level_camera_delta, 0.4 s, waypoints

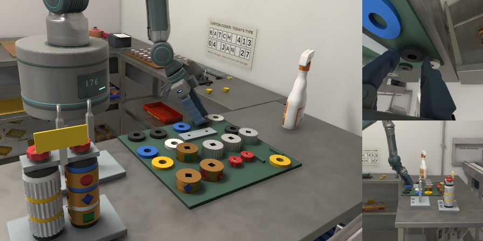R 103 436 1049, 60 80 -3, 17 -8 98, 50. Camera 477, 3 41 91, 100 -7 0

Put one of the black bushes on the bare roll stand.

R464437462500500500489
